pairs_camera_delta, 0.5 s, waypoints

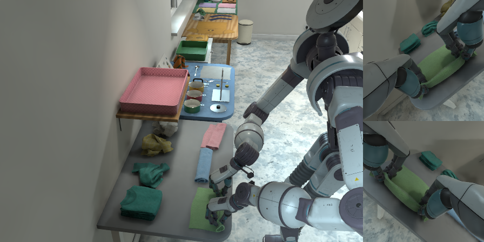R 183 348 1494, 2 83 56, -100 3 -2, 0, tips 23 42 155, 30 64 155, 4 58 153. L 162 438 1362, 2 83 55, 95 16 -27, 1, tips 22 -45 153, 29 -67 155, 6 -65 154. Base. Camera 1892, -1 -83 -56

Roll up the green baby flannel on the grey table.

R: position x=-5 y=-5 z=-2 rotation rx=-2.5 ry=+9.6 rz=-14.1 thumb thumb_x=+2 thumb_y=+39 thumb_z=-16 index index_x=-1 index_y=-25 index_z=-11 middle middle_x=+2 middle_y=-8 middle_z=-5 | L: position x=-5 y=-5 z=-3 rotation rx=-2.4 ry=+9.1 rz=-13.8 grip=-1 thumb thumb_x=+3 thumb_y=-34 thumb_z=-14 index index_x=+0 index_y=+23 index_z=-10 middle middle_x=+1 middle_y=+8 middle_z=-5 | base forward=+0 left=+0 turn_left=+0.0
